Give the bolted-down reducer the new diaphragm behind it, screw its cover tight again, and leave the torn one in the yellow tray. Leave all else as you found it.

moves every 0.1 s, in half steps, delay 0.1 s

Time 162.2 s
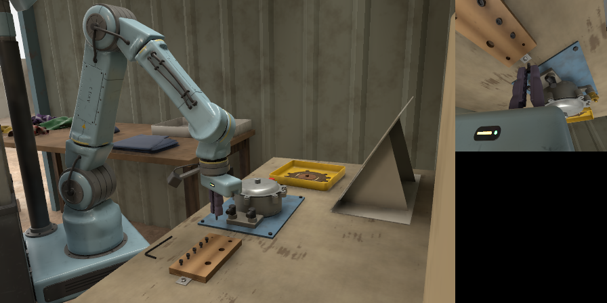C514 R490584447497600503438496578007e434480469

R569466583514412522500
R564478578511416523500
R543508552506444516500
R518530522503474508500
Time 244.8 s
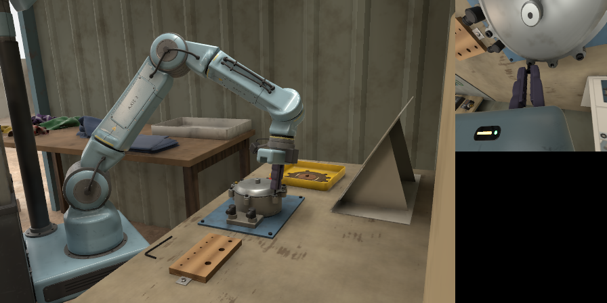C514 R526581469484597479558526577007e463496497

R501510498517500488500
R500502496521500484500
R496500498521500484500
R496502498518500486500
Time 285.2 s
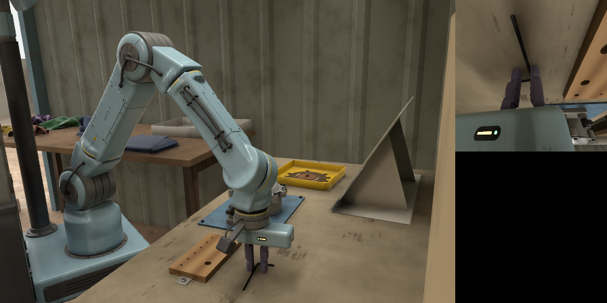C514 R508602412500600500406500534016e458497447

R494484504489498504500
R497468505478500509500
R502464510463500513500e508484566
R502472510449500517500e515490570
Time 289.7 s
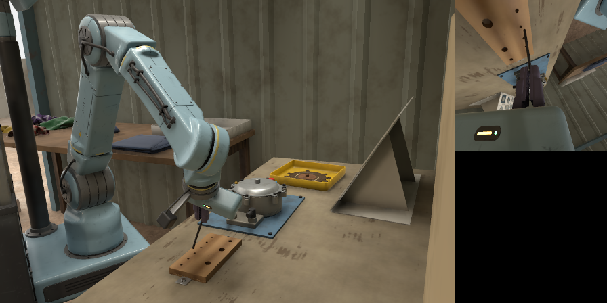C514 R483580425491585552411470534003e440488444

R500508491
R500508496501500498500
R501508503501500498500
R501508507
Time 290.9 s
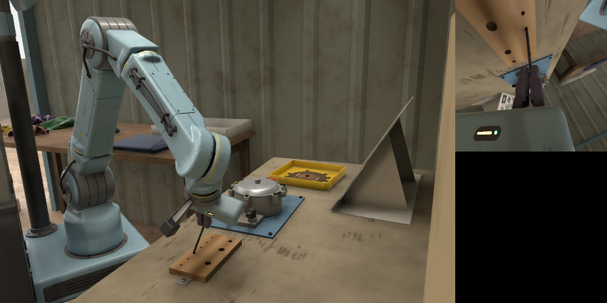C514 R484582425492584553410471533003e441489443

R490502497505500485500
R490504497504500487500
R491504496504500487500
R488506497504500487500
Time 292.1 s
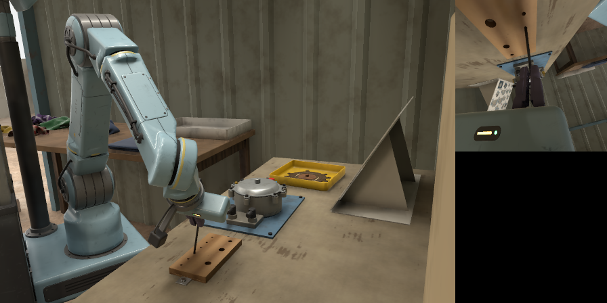C514 R480581424510580559406488532003e434488441

hold
R510494498495500511500
R521488497492500521500
R528490498490500526500
R526494497489500528500
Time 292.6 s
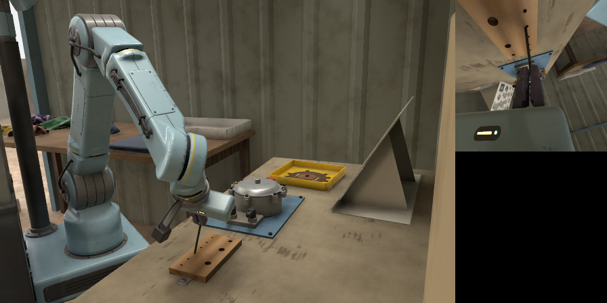C514 R483580424501583556408479533003e438488442

R518496500493500519500
hold
hold
hold
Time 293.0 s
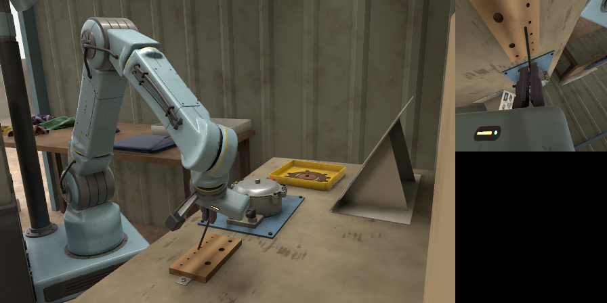C514 R486579424492585552411471534003e441489443

hold
R496502500501500498500
R493506501504500497500
R490506502506500496500
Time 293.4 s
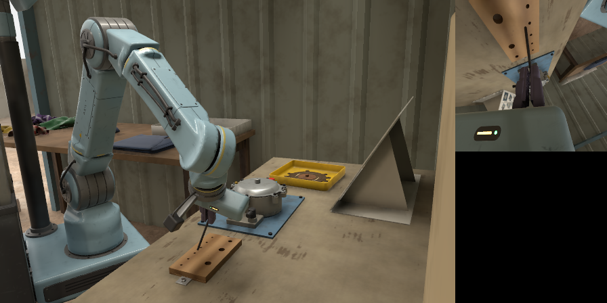C514 R486579424493585553410471534003e441489443

R490506502506500496500
R491504500504500497500
R493506501504500497500
R492506503504500497500
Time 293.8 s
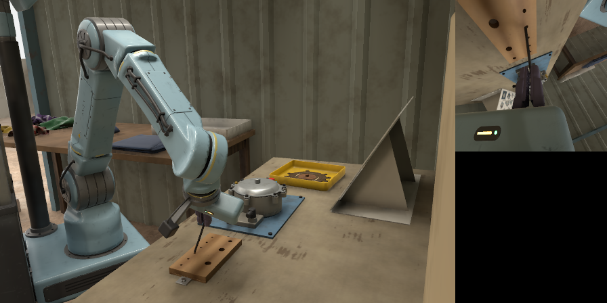C514 R484581424495583556410472533003e440490441

R496506505
R501506507
R502506505
R501504503
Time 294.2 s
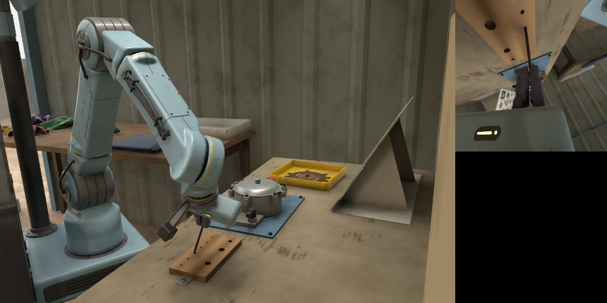C514 R483582425496582557410473533003e440490441

R502502501
R504504502
R505504503
hold
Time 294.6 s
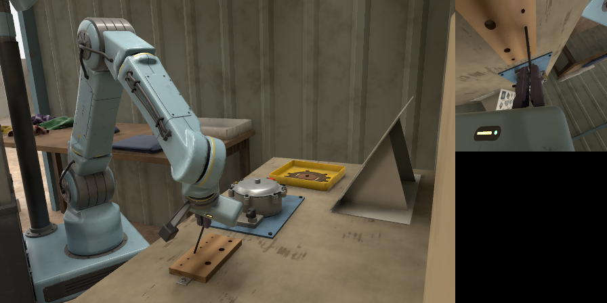C514 R484582425495582557410472533003e440490441

R500502500503500495500
R496500498503500488500
R493500496505500485500
R493500496505500485500
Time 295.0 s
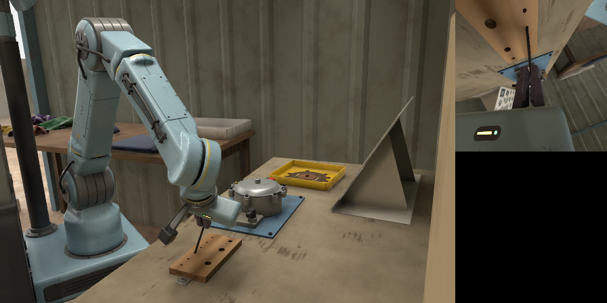C514 R483582425500581558408477532003e439490440

R493500496504500487500
R492498498503500486500
R491500496503500484500
R491500496505500485500
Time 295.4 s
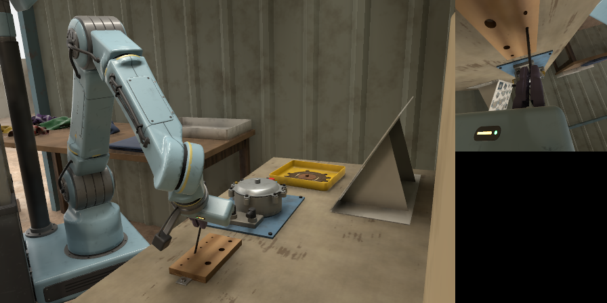C514 R482582425509579561406486532003e436489439

R493500496504500487500
R492500498504500487500
R491500496504500487500
R491500496504500487500e481502484
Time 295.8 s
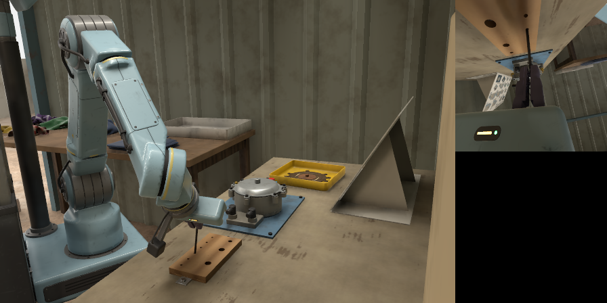C514 R480582424517575564405495531003e433489437

R493502496504500487500e477502480
R493502496503500488500e480502481
R495506497504500493500e487504485
R496510498e494506490
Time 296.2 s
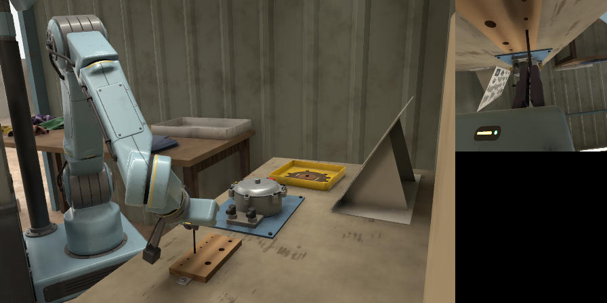C514 R478583423524571566405503531003e428489434

Re498504495
hold
hold
R500502500498500499514
hold
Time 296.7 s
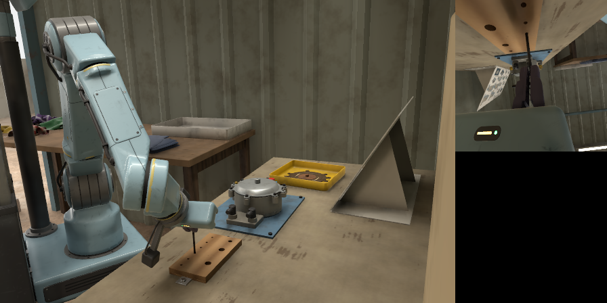C514 R478584423524571567405503531003e427490432

R500502500499500502500
hold
hold
R496500503
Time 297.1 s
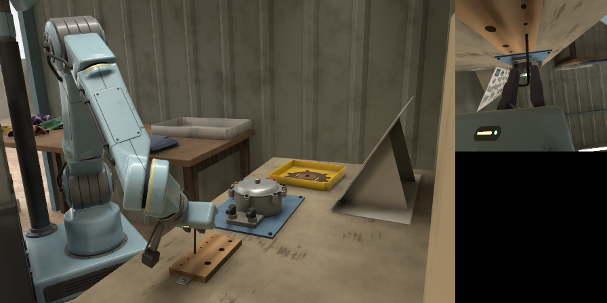C514 R478584423524571566405503531020e428490433

R492500503e487498498
R488486492500502500500e478496496
R488470474499506502500e470492499
R499466479493524514500e474482521
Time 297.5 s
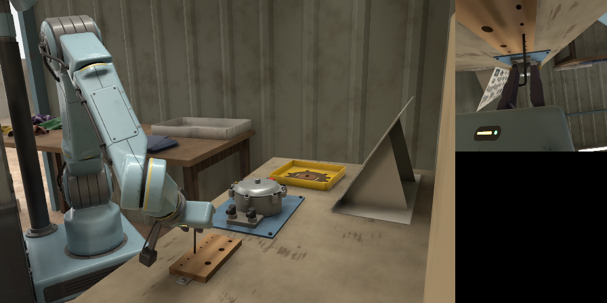C514 R476583423524571566405503531020e425489432

R512474497486550529500e487470554
R522480511483562534500
R522484511483560534500
R518484509485558535500
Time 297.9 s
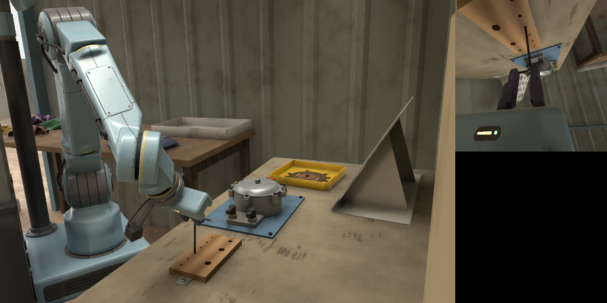C514 R478577421529583548424489564020e422482446

R515486510484556532500
R512490508485556531500
R508494506485554531500
R506498505486552529500
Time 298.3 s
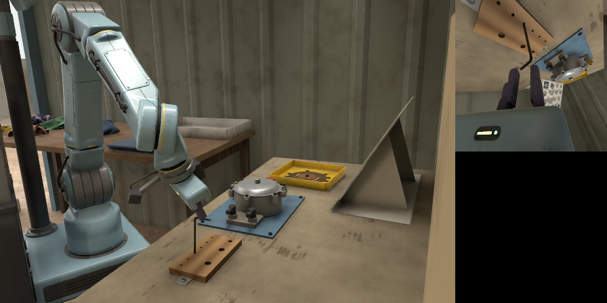C514 R481574423524592530456483588020e422479455

R505500507486552529500
R502504505487554531500
R500506504487554531500
R497506505486552529500
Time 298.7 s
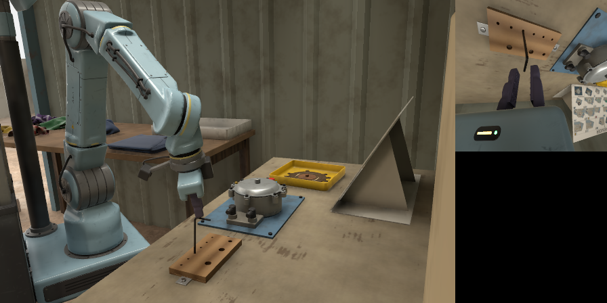C514 R482574424511599513497488599020e424478461

R497506505487548527500
R498504504490534520500
R500502500496514509500
hold
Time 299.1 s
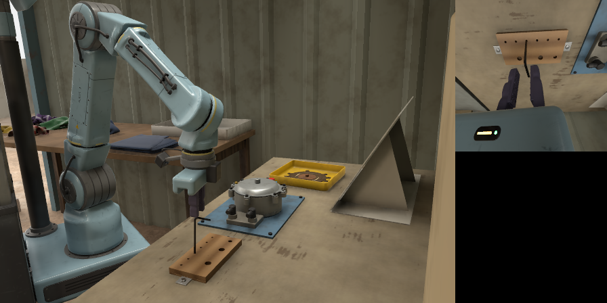C514 R482575425494600503531499595020e429479463

hold
R497524501503500499500
R496548500
R496558500
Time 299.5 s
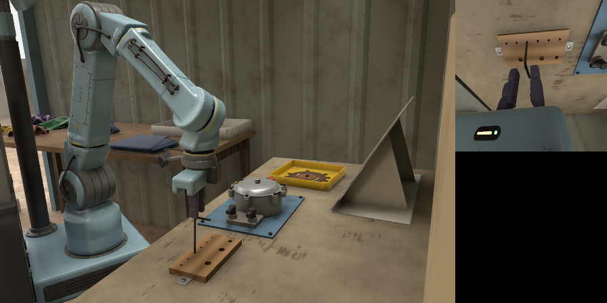C514 R481577425493600503533499595020e430479462

R496550500500502500480
R495530496
R495510491
hold
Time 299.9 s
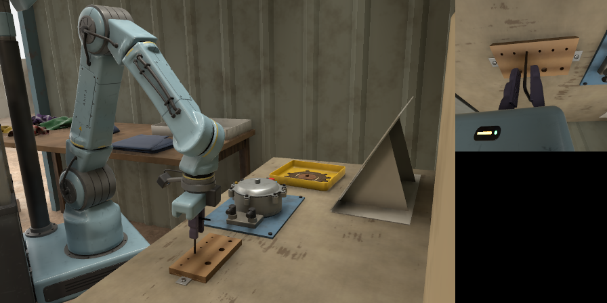C514 R480588425493600504534499594008e435482458

hold
hold
hold
hold
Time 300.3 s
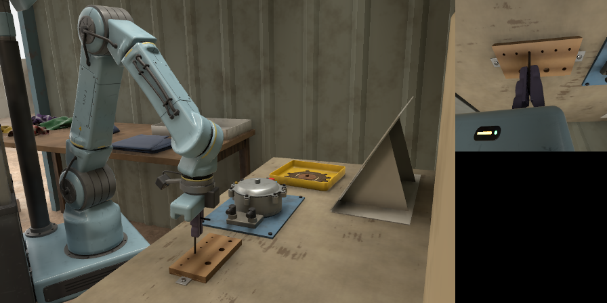C514 R480588424493600504534499594003e435482458

R499496502498500495500
R497492501496500489500
R496480503496500489500
R498470504496498494500
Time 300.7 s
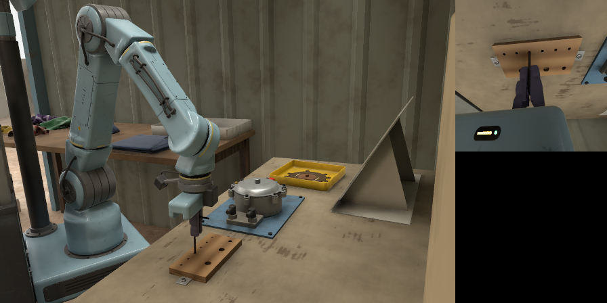C514 R480587424497600502534499594003e433481459

R504460511497490496500
R513458520499478497500
R530460544500452496500
R546466569501428494500
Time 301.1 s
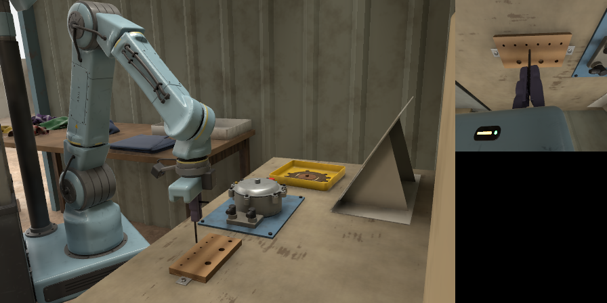C514 R481579427501600500525500597003e427478464

R554468582500416491500
R556468585503412490500
R555468587504410491500
R554470586506410492500
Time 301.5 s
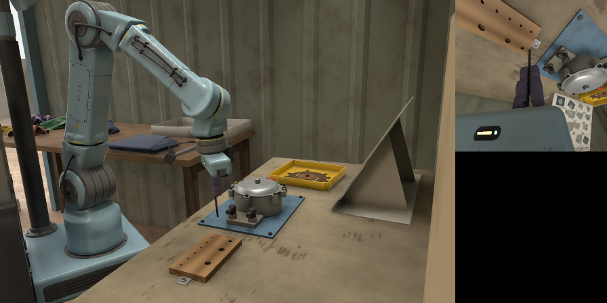C514 R492571443506600503465500594003e425477469

R554474586506412492500
R550480580507418495500e524508492
R536494558506440496500
R522506533504464497500
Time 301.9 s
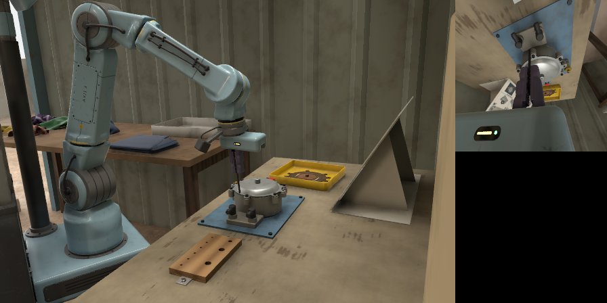C514 R504565462507599512415500552003e429478469

R510506516503484499500
hold
R499500497500500500500
hold
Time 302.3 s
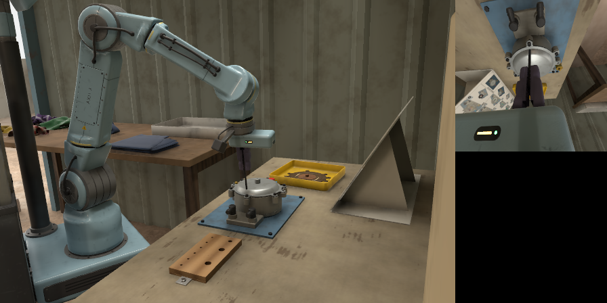C514 R507566466506599515407500537003e431479468

R500502500
R500512500
R500522500
R500518500
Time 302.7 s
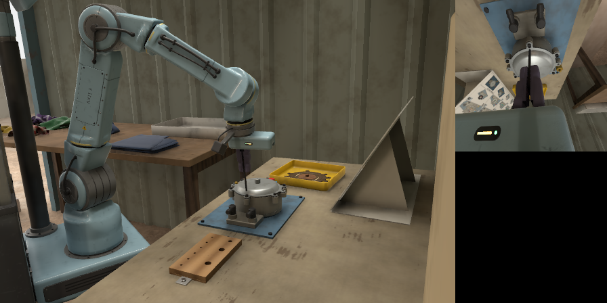C514 R507569466506599514407500537003e432480467

R500512500
R500506496500504500500
R499506493502510501500
R498506495501520503500
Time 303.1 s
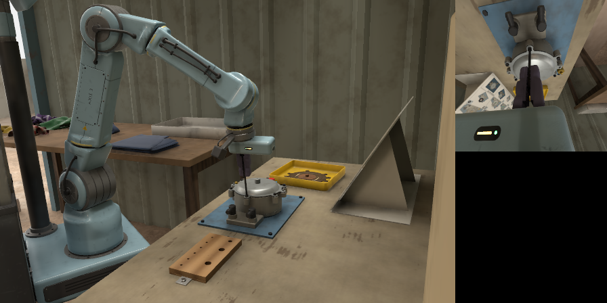C514 R507570466506599515408500539003e433480467

R500506496499532506500
R500504496500538509500
R500504496501538507500
R500504496499538506500
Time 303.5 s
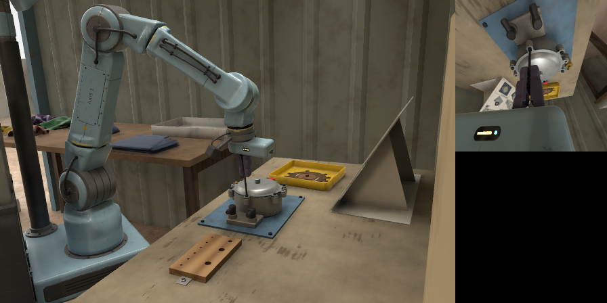C514 R507570466506599516420495560003e433480467

R500504496499538506500
R502504496501538507500
R500504496501538507500
R502504496501538507500
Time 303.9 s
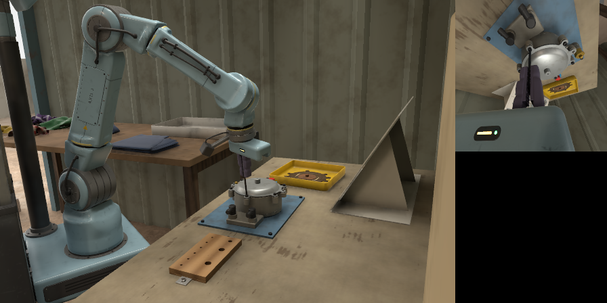C514 R507570466506599516440491579003e434480468

R500504496499538506500
R502504496499538506500
R500502496499538506500
R502502496498538508500
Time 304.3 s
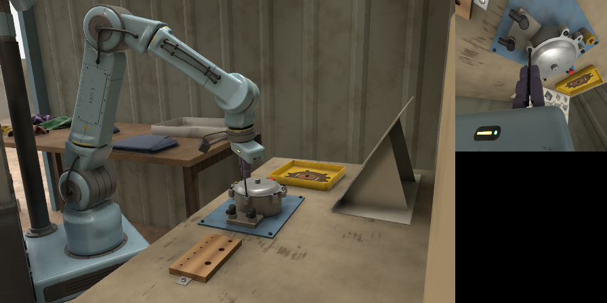C514 R507570465506599515465488593003e434480469

R501502498496538507500
R503504499494542508500
R504504502491546509500
R505504504488548510500
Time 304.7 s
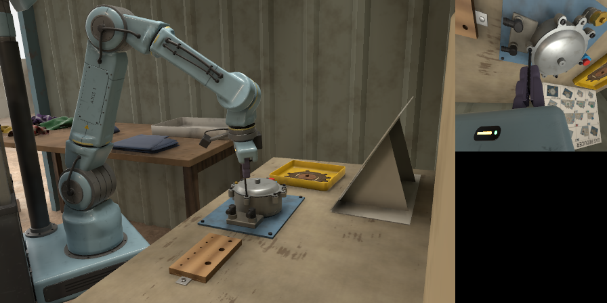C514 R508570466505599511495489599003e435480471

R505506504487546509500
R503506504488546505500
R504506502491546505500
R502506501495536502500
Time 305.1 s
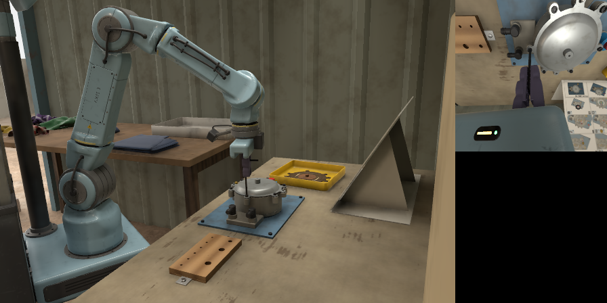C514 R508570467501600502529498596003e437480474

R503506499498526499500
R501506498501522498500
R501506498500520500500
R501506498500520500500
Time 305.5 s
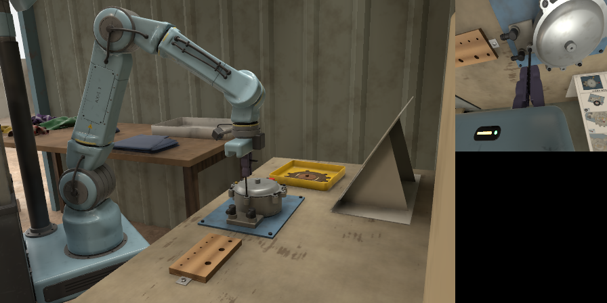C514 R508570467500600501547500588003e437480475

R501506498500520500500
R501506498500520500500
R501506498498520499500
R501506498498522499500
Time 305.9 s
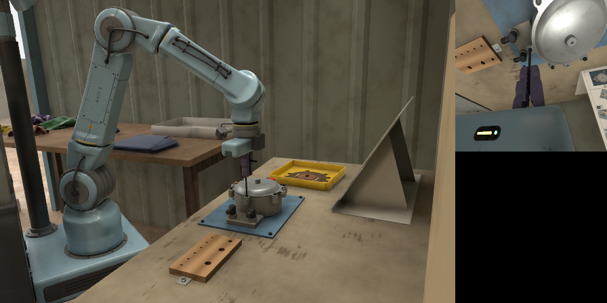C514 R508570466500600501558500581003e438480475

R501506498500520500500
R501506498501520498500
R501506498499520497500
R501506498498520499500
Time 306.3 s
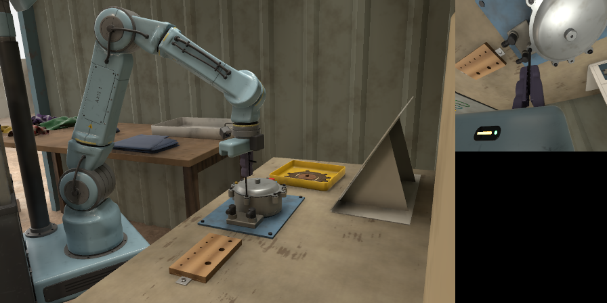C514 R508570466500600500570500571003e437480476

R501506498500520500500
R501506498500522500500
R501506498500522500500
R500506500500520500500
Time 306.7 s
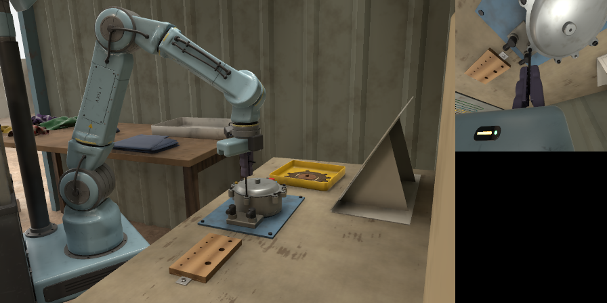C514 R508570466499600500578500562003e438480476

R500506500499520497500
R500506500499522497500
R501506498500522500500
R500500500500498500500
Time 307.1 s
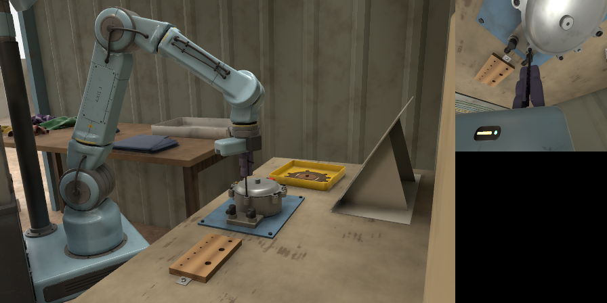C514 R508570466500600500586500551003e437480477

hold
R500500500
hold
hold
R500500500500496500500
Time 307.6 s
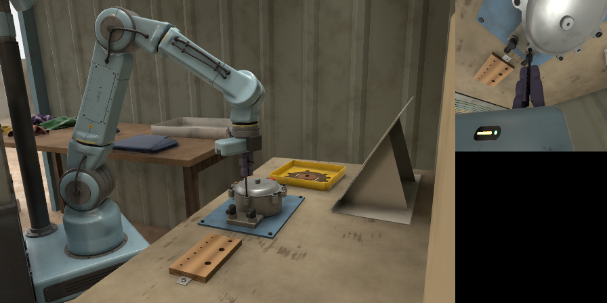C514 R508570466500600500584500554003e437480477

R502498501500494500500
R502492501500494500500
R501484503500492500500
R503474508499478497500
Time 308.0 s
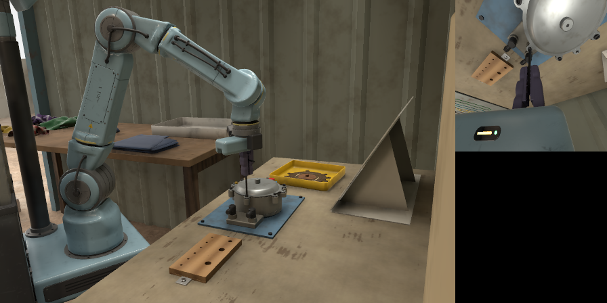C514 R508569466500600500582500557003e437480477

R508466515496458498500
R514472527496430498500
R519482538497408496500
R520488541498398495500
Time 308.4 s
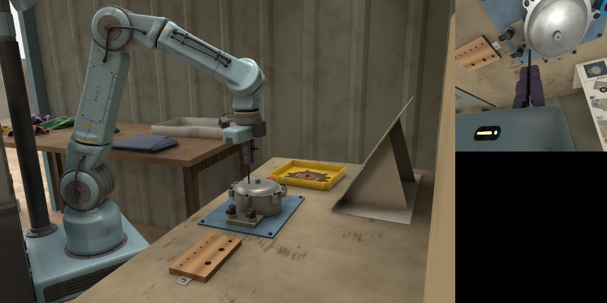C514 R511563472503600499543500590003e435480478

R520492541498398495500
R522494542499396493500
R521496544501396494500
R519500543503398495500
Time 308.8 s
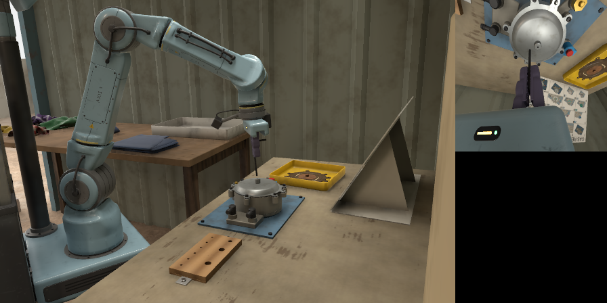C514 R516561481507600502466500594003e437480477

R521502544503396495500
R521504544504396495500
R517508542504398495500
R517508542505398498500e537516478
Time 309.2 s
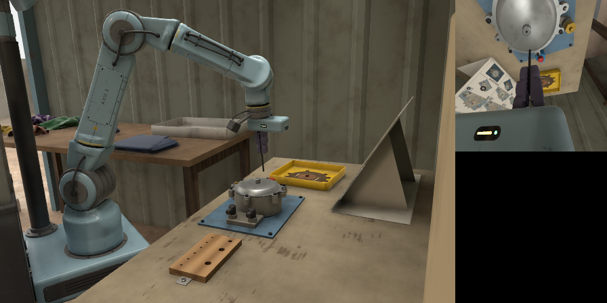C514 R521562491505599511409500542003e442482475

R516510541505402498500
R514520531504422500500
R507524521504448500500
R504518511502474501500
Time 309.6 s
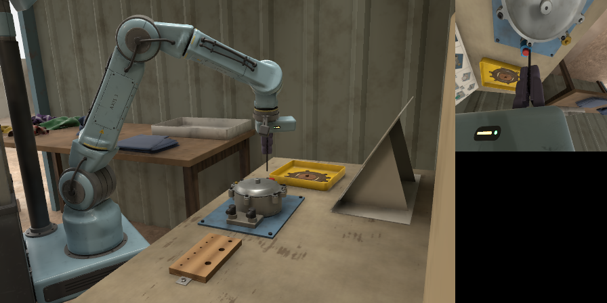C514 R523565498498599515401500488003e449485472

R502506501500492500500
hold
hold
R498510499
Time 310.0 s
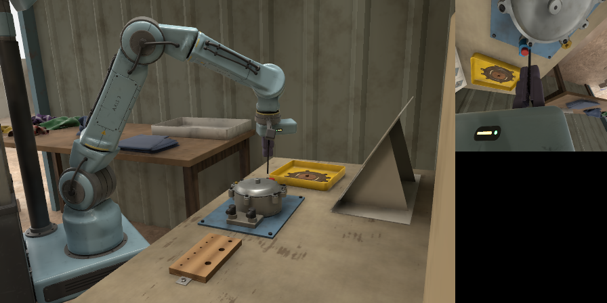C514 R524567498497599515402500481003e451487471

R496518498
R496516498
R498510499
R502506496500504500500
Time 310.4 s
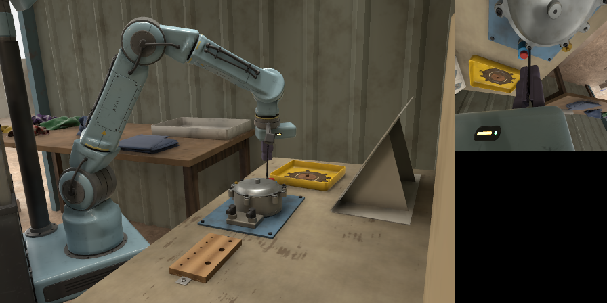C514 R523570498497599515402500481003e452487471

R504504493499510502500
R503504495500522504500
R502504496497532505500
R502504496497536505500
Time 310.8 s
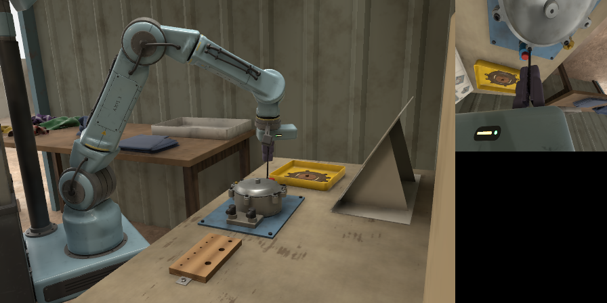C514 R523570497497599517400498493003e452487471

R502504496497538505500
R502504496497538505500
R502504496495538506500
R502502496495538506500
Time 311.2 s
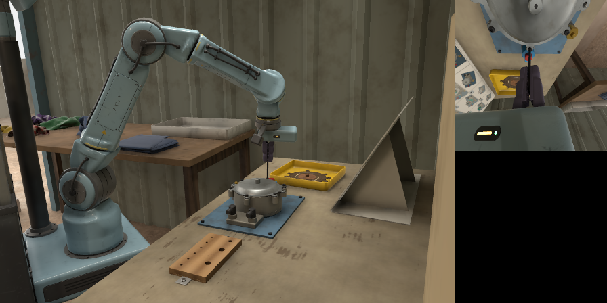C514 R524570497497599517402494521003e452487473

R501502498497538505500
R502502496497538505500
R502502496496540507500
R502502496496540507500
